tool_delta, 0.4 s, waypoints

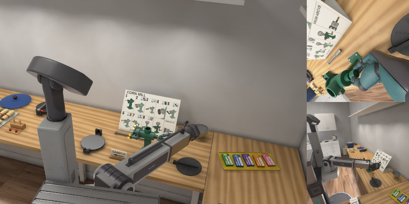R 119 1138 1468, -97 10 21, 14 97 19, 17, tips 15 28 122, 24 60 122, 6 60 122, -8 29 64, -17 31 57. Base. Camera 1285, 3 51 86, 100 -5 0

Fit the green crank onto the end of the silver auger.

R500499506500500500485t504525490i497486496m500487495r500500499l501500501 B500500500
